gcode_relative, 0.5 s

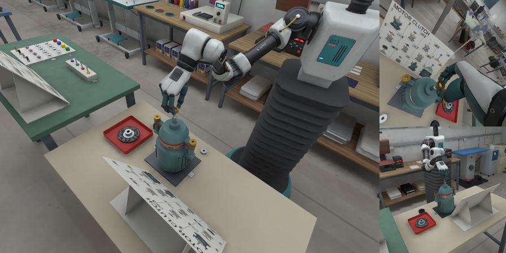R 563 -434 326, 1 0 -100, 98 -20 1, 18, tips 14 30 124, 23 64 125, 6 64 125, -10 43 56, -22 42 51. Base. Camera 1012 -171 770, -64 -28 -71, -48 87 8

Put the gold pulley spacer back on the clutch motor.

G91 G1 X1.4 Y0.6 Z-32.8 A0.0 B0.0 C0.0 S3.5
